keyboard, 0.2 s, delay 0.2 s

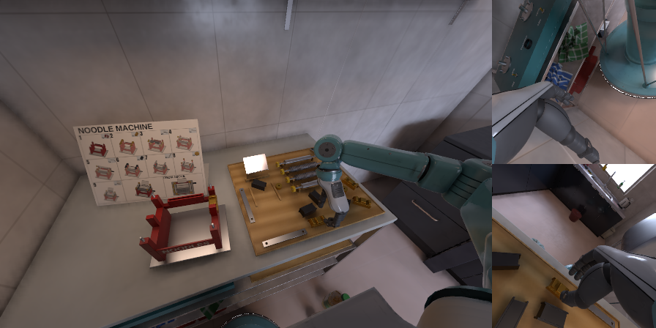R 258 480 279, -4 99 11, 25 12 -96, 34, tips 15 22 124, 21 71 125, 4 72 125. L -308 750 -227, -14 89 -44, 6 -43 -90, 96, tips 15 12 123, 21 -106 124, 4 -106 125. Base. Head -17 43. Camera 1359, 0 69 73, 100 0 0

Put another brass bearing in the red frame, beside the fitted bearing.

R> f21 s1
